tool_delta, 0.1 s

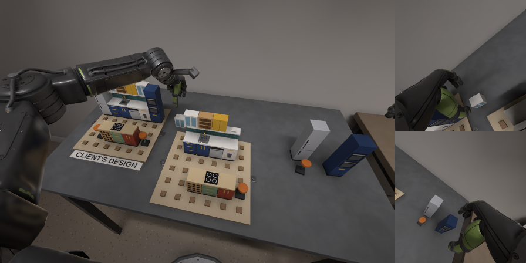R 469 276 270, -1 100 1, 21 -1 98, 74, tips 15 3 124, 24 91 125, 6 91 125, -10 40 66, -21 39 60. L -74 422 571, -1 100 -1, -24 -1 -97, 56, tips 15 -11 125, 24 -82 125, 6 -82 125, -10 -40 66, -21 -39 60. Base. Head 12 47. Camera 575, 0 73 68, 100 0 0

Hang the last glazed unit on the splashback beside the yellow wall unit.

R500500500500500500501t500499500i500501500m500500500r500500500l500500500 L499497545501500500501t500500500i500501500m500500500r500499499l500500500 B500500500
